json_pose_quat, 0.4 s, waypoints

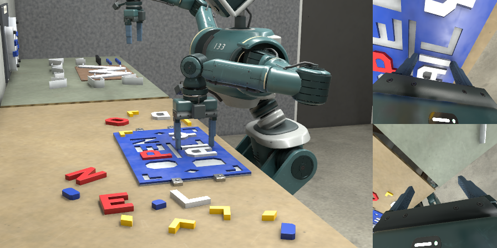R 301 -474 230, 0 0 -100, -51 -86 0, 110. L 294 358 24, 0 0 -100, -100 1 0, 82. Base. Camera 683 1656 422, -26 -93 -25, -96 27 0
{"right": {"position": [0.301, -0.474, 0.230], "rotation": [0.001, 0.965, -0.263, 0.000], "gripper": 0.110}, "left": {"position": [0.294, 0.358, 0.024], "rotation": [0.001, 0.703, -0.711, 0.001], "gripper": 0.082}, "base": [0.000, 0.000, 0.000]}

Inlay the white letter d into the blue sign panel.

{"left": {"position": [0.294, 0.342, 0.048], "rotation": [0.001, 0.680, -0.733, 0.002]}}
